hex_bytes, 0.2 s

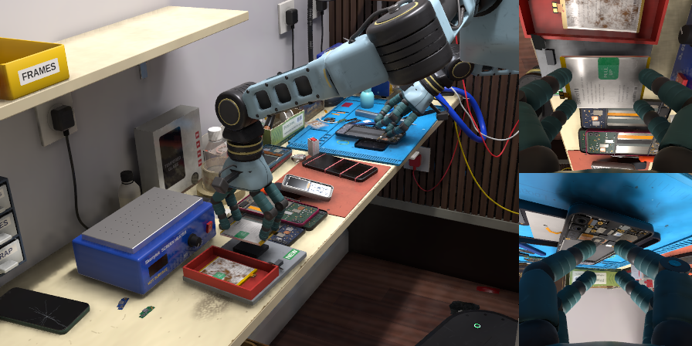R 276 602 1543, -71 70 6, -8 0 -100, 16, tips 19 -17 131, 19 16 130, -19 18 131, -19 -18 131. L -48 578 1037, 0 100 0, -85 -1 53, 62, tips 19 39 128, 19 -39 128, -19 -39 128, -19 39 128. Base. Camera 645, -2 42 91, 100 5 0

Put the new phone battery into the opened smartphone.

7BB7F27B6800800800BD37FC7EF80580080080080080080080080080071186479880080080094F800800800800800800800800800800800800800800800
